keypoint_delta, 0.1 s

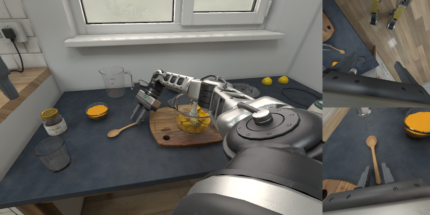R -110 435 530, -53 73 -43, -63 0 77, 31. L -221 89 118, 0 100 0, -58 0 -81, 110. Camera 460, 0 57 82, 100 0 0

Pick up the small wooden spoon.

R506479504497500503503500497 L500500500
